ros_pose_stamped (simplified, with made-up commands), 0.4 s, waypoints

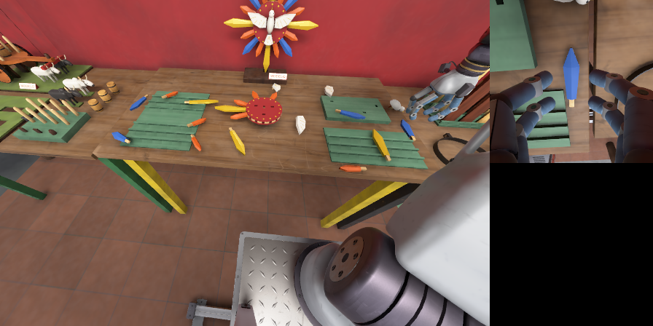R 849 -392 912, 1 -1 -100, -5 -100 0, 42, tips 18 -29 146, 18 29 147, -18 29 146, -18 -29 147. Base. Camera 306 197 1299, 56 6 -83, 10 -100 0
pose: {position: {x: 0.8487, y: -0.3916, z: 0.9117}, orientation: {x: 1.000, y: -0.025, z: 0.004, w: 0.003}}
gripper: {position: 0.0421}
thumb: {thumb_x: 0.0184, thumb_y: -0.0291, thumb_z: 0.1463}
index: {index_x: 0.0184, index_y: 0.0290, index_z: 0.1467}
middle: {middle_x: -0.0184, middle_y: 0.0293, middle_z: 0.1465}
ring: {ring_x: -0.0184, ring_y: -0.0293, ring_z: 0.1466}
base: {forward: 0.0000, left: 0.0000, turn_left: 0.000}

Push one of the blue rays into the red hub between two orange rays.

pose: {position: {x: 0.8453, y: -0.3903, z: 0.8573}, orientation: {x: 0.999, y: -0.038, z: 0.004, w: 0.006}}
gripper: {position: 0.0382}
thumb: {thumb_x: 0.0184, thumb_y: -0.0275, thumb_z: 0.1463}
index: {index_x: 0.0184, index_y: 0.0276, index_z: 0.1469}
middle: {middle_x: -0.0184, middle_y: 0.0274, middle_z: 0.1463}
ring: {ring_x: -0.0184, ring_y: -0.0284, ring_z: 0.1468}
